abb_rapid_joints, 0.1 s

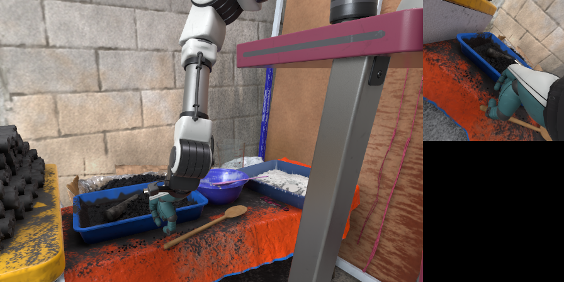R joints -26 90 25 99 39 -60 -22, 674 258 37, 4 0 -100, 100 7 4, 13, tips 17 27 106, 17 67 108, 6 43 74, -10 40 67. Camera 45 496 392, 84 -51 -20, -53 -85 -3
MoveAbsJ [-26.1,90.1,25.0,99.4,38.8,-60.4,-22.0], vmax, fine, tool0;
g_MoveTo 13.4;
Set_thumb [17.0,26.9,106.3];
Set_index [17.3,67.2,107.7];
Set_middle [5.9,43.4,74.4];
Set_ring [-10.1,40.2,66.6];

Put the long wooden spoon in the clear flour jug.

MoveAbsJ [-23.5,89.6,22.7,104.0,31.3,-60.8,-20.2], vmax, fine, tool0;
g_MoveTo 13.2;
Set_index [17.1,67.1,107.6];
Set_middle [5.9,43.4,74.9];
Set_ring [-10.1,40.2,66.7];
